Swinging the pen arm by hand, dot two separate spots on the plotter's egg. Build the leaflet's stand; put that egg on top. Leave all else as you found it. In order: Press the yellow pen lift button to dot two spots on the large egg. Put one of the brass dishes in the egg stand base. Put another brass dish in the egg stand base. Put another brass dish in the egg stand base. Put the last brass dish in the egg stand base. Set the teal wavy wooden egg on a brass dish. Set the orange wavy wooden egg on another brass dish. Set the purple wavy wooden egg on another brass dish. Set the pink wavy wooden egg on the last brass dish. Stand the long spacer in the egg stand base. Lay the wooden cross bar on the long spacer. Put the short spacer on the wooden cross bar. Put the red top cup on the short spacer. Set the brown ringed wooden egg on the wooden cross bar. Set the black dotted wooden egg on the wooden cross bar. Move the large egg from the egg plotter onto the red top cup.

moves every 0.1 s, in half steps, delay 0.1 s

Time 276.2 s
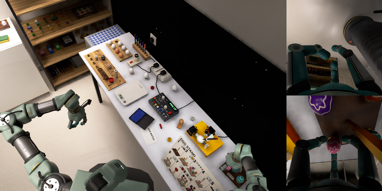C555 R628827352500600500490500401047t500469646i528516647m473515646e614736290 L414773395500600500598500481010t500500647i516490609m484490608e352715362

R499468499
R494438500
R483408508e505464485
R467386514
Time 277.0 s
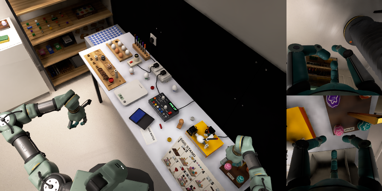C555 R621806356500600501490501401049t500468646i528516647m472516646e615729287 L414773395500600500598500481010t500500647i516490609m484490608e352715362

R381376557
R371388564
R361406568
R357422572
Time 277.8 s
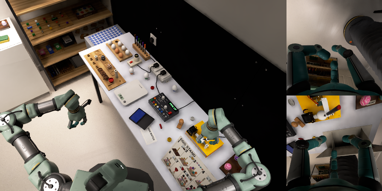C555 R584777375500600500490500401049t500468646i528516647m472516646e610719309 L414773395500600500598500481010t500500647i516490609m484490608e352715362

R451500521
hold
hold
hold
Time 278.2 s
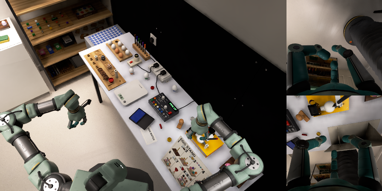C555 R574777380500600500490500401049t500468646i528516647m472516646e606719317 L414773395500600500598500481010t500500647i516490609m484490608e352715362

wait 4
R501500499
hold
hold
R500498497
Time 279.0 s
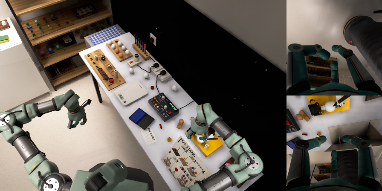C555 R573777380500600500490500400049t500468646i528516647m472516646e606719317 L414773395500600500598500481010t500500647i516490609m484490608e352715362

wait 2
B501501500
B505504500
B511509500
B517515500
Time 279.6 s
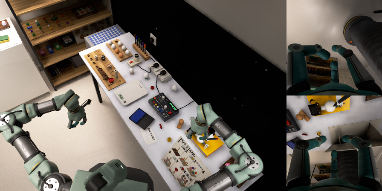C555 R573777380500600501490501401049t500468646i528516647m472516646e606719318 L414773396500600500598500481010t500500647i516490609m484490608e351715362

B523520500
B529524500
B534528500
B538533500
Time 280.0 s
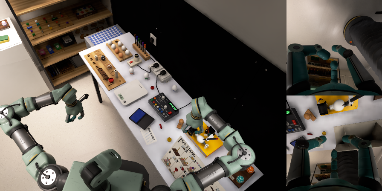C555 R567777391500600500490500401049t500468646i528516647m472516646e600719329 L408773406500600500598500481010t500500647i516490609m484490608e346715373

B542536500
B546539500
B550542500
B553545500
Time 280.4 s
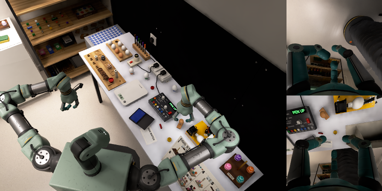C555 R556777411500600501490500401049t500468646i528516647m472516646e589719348 L397773426500600500598500481010t500500647i516490609m484490608e334715393

B555546501
B556547501
B557548500
B557549500
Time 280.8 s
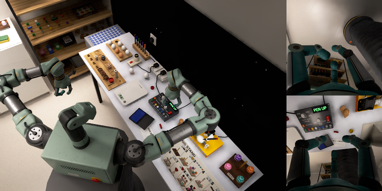C555 R541777437500600500490500400049t500468646i528516647m472516646e574719374 L382773452500600500598500481010t500500647i516490609m484490608e320715418

B556548500
B555547500
B553545500
B551543500
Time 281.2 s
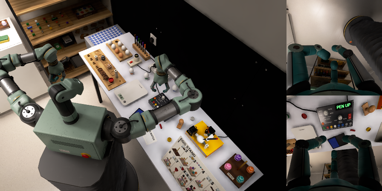C555 R526777464500600500490500400049t500468646i528516647m472516646e559719401 L366773479500600500598500481010t500500647i516490609m484490608e304715445

B548541500
B545538500
B540534500
B536530500
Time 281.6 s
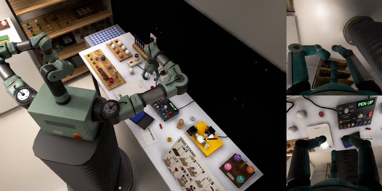C555 R512777487500600500490500400049t500468646i528516647m472516646e545719424 L353773502500600500598500481010t500500647i516490609m484490608e291715468

B531526500
B526522500
B520517500
B514512500
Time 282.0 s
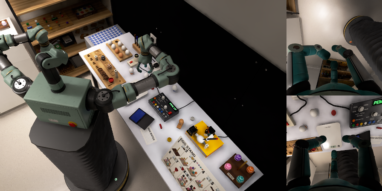C555 R503777503500600500490500400049t500468646i528516647m472516646e537719439 L344773518501600500598499481010t500500647i516490609m484490608e282715483

B508507500
hold
hold
hold
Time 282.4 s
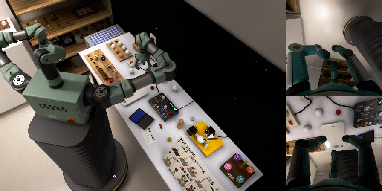C555 R501777507500600500490500400049t500468646i528516647m472516646e534719444 L341773522501600500598499481010t500500647i516490609m484490608e279715488

hold
hold
hold
hold
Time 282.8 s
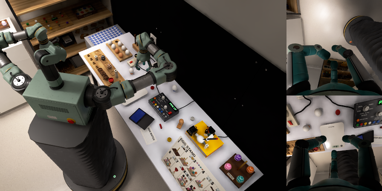C555 R501777507500600500490500400049t500468646i528516647m472516646e534719444 L342773522500600500598500481010t500500647i516490609m484490608e280715488

hold
hold
hold
hold
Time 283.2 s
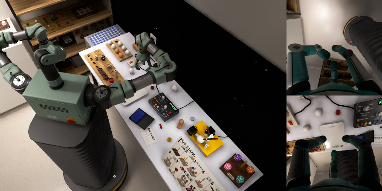C555 R501777507500600500490500400049t500468646i528516647m472516646e534719444 L342773522500600500598500481010t500500647i516490609m484490608e279715488

hold
R484506506t500504501i495497500m504498500
R467516514
R439530528t500504500m504498500
R416544542t500505500i496498500m504498500
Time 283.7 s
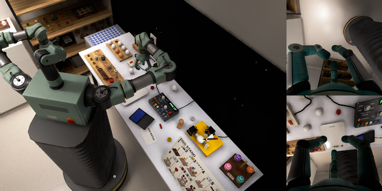C555 R500778508500600500490500401043t500471647i525515647m474515646e533719445 L342773522500600500598500481010t500500647i516490609m484490608e279715488

R393558555t500503499i497498499m503499499
R376568563t500506498i493496497m507496498
R364574568t500501500i498499500m501499500
R360576569t500504499i496497499m504497499
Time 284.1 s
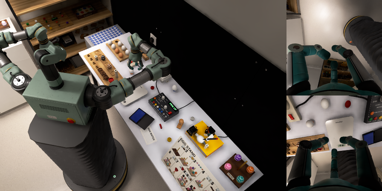C555 R485786515500600500490500400033t500475646i521512646m479513646e526724458 L342773522500600500598500481010t500500647i516490609m484490608e280715488

R358576570t500499501i501501501m499500501
R360574569i502501501m499501501
R370570565t500498501
R386564556
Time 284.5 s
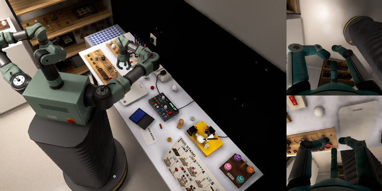C555 R464798526500600500490500400030t500477646i519511646m480511646e511731474 L342773522500600500598500481010t500500647i516490609m484490608e279715488

R416558542
R447550525
R473534512
hold
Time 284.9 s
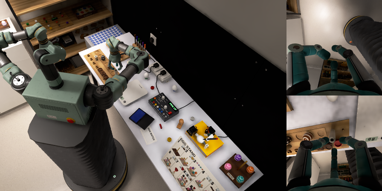C555 R449808534500600500490500401032t500476647i521512647m479512646e497738483 L341773522500600500598500481010t500500647i516490609m484490608e279715488

hold
R500500497
hold
hold
hold
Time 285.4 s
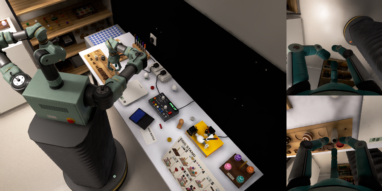C555 R447811535500600500490500400032t500476647i521512647m479512646e496740484 L342773522500600500598500481010t500500647i516490609m484490608e279715488

hold
R503498497
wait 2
R503512497
R503526497499498499500
R503540497
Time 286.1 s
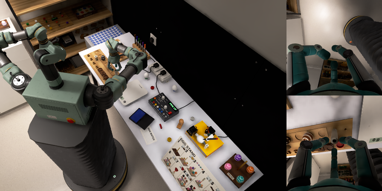C555 R448811535500600500490500400032t500476647i521512647m479512646e496740484 L341773522500600500598500481010t500500647i516490609m484490608e279715488

R502540496
R502530496
R502516496
hold
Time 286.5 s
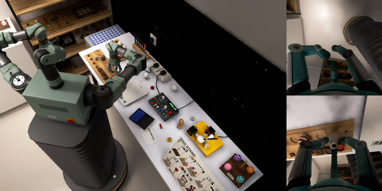C555 R448817535500600499491499400032t500476647i521512647m479512646e494744484 L341773522500600500598500481010t500500647i516490609m484490608e279715488

hold
hold
Rt500504500i496498500m503498500
Rt500505500m504498500
Rt500505500i496497500m504497500
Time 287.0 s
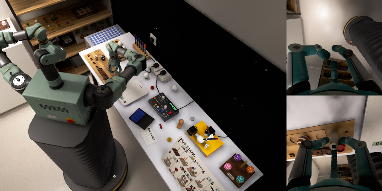C555 R448818535500600500491500400029t500478647i519511647m480511647e494744484 L341773522500600500598500481010t500500647i516490609m484490608e279715488

Rt500505500i495497500m504497500
Rt500505500m504497500
Rt500505500i495497500m505498500
Rt500502499i496498498m504498498
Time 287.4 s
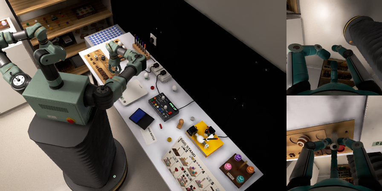C555 R448818535500600500491500400020t500483647i516509647m484509647e494744484 L341773522500600500598500481010t500500647i516490609m484490608e279715488

Rt500505496i492495495m508496495
Rt500508495i488493493m512493493
Rm511494494
Ri489494494
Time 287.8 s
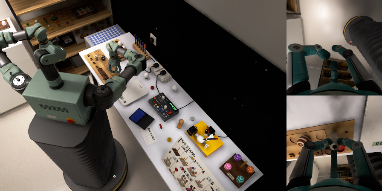C555 R448818535500600500491500400018t500483646i515508647m485508646e494744484 L341773522500600500598500481010t500500647i516490609m484490608e279715488

hold
R501494499
R501490499
R501482499
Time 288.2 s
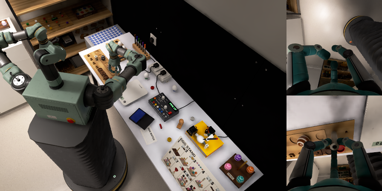C555 R448818535500600500491500400018t500483646i515508646m485508646e494744484 L341773522500600500598500481010t500500647i516490609m484490608e279715488

R500466497
R506448495
R530432483
R561424469
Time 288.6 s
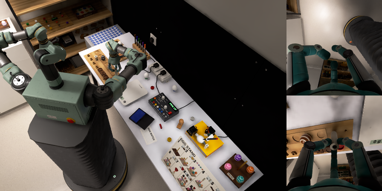C555 R448813535500600500491500400018t500483646i515508646m485508646e495742484 L341773522500600500598500481010t500500647i516490609m484490608e279715488

R597418452
R623416439
R637414431
R642412430
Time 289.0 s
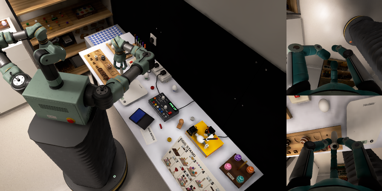C555 R462801528500600500491500400018t500484646i515508646m485507646e507734478 L342773522500600500598500481010t500500647i516490609m484490608e279715488

R645414427
R645420427t500507497m510497495
R639434430
R627448435
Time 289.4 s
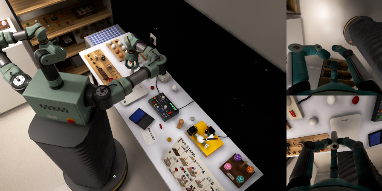C555 R484788518500600500491500400018t500484646i516508646m485507646e523725462 L342773522500600500598500481010t500500647i516490609m484490608e279715488

R606466447
R580480460
R548490475
Rm510498496
